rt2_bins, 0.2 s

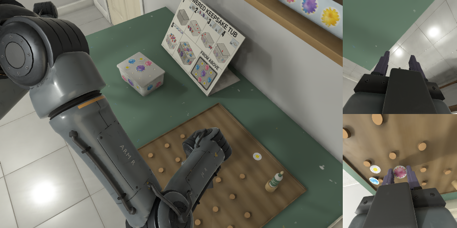R 186 -490 43, -6 -10 -99, 78 -63 2, 37. L 448 223 155, 1 0 -100, -100 4 -1, 56. Base. Camera -177 -557 923, 54 24 -81, 39 -92 -1

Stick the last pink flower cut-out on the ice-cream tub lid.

0 150 149 144 126 113 109 164 128 128 128 128 128 128 104 128 128 128
